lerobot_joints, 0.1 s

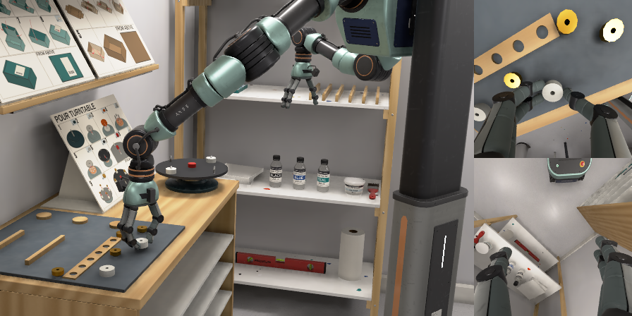R joints 37 -7 72 -6 -109 -88, 594 -180 227, 0 0 -100, 0 100 0, 126, tips 0 -75 146, 12 74 147, -12 74 147. L joints -28 61 50 88 -50 52, 169 716 34, 0 0 -100, 15 -99 0, 27, tips 0 23 146, 12 -20 147, -12 -21 146. Torso joints 936. Base. Camera -1066 1407 595, 76 -60 -25, -61 -79 3
{"right_j1.pos": 36.8, "right_j2.pos": -7.1, "right_j3.pos": 71.9, "right_j4.pos": -6.0, "right_j5.pos": -108.8, "right_j6.pos": -87.7, "right_grip.pos": 100, "right_thumb_x.pos": 0.0, "right_thumb_y.pos": -74.9, "right_thumb_z.pos": 145.6, "right_index_x.pos": 11.5, "right_index_y.pos": 73.6, "right_index_z.pos": 146.7, "right_middle_x.pos": -11.5, "right_middle_y.pos": 73.6, "right_middle_z.pos": 146.7, "left_j1.pos": -28.2, "left_j2.pos": 60.6, "left_j3.pos": 50.2, "left_j4.pos": 87.6, "left_j5.pos": -49.9, "left_j6.pos": 52.4, "left_grip.pos": 21, "left_thumb_x.pos": 0.0, "left_thumb_y.pos": 22.9, "left_thumb_z.pos": 145.6, "left_index_x.pos": 11.5, "left_index_y.pos": -20.5, "left_index_z.pos": 147.4, "left_middle_x.pos": -11.5, "left_middle_y.pos": -21.0, "left_middle_z.pos": 146.2, "t1.pos": 936.3, "forward.pos": 0.0, "left.pos": 0.0, "turn_left.pos": 0.0}

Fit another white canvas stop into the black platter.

{"right_j1.pos": 36.8, "right_j2.pos": -7.1, "right_j3.pos": 71.9, "right_j4.pos": -6.0, "right_j5.pos": -108.8, "right_j6.pos": -87.8, "right_grip.pos": 100, "right_thumb_x.pos": 0.0, "right_thumb_y.pos": -74.9, "right_thumb_z.pos": 145.6, "right_index_x.pos": 11.5, "right_index_y.pos": 73.6, "right_index_z.pos": 146.8, "right_middle_x.pos": -11.5, "right_middle_y.pos": 73.6, "right_middle_z.pos": 146.8, "left_j1.pos": -36.1, "left_j2.pos": 65.9, "left_j3.pos": 58.5, "left_j4.pos": 91.9, "left_j5.pos": -47.7, "left_j6.pos": 58.6, "left_grip.pos": 7, "left_thumb_x.pos": 0.0, "left_thumb_y.pos": 5.8, "left_thumb_z.pos": 139.1, "left_index_x.pos": 11.5, "left_index_y.pos": -9.7, "left_index_z.pos": 142.9, "left_middle_x.pos": -11.5, "left_middle_y.pos": -9.5, "left_middle_z.pos": 142.7, "t1.pos": 936.4, "forward.pos": 0.1, "left.pos": -0.1, "turn_left.pos": 0.0}
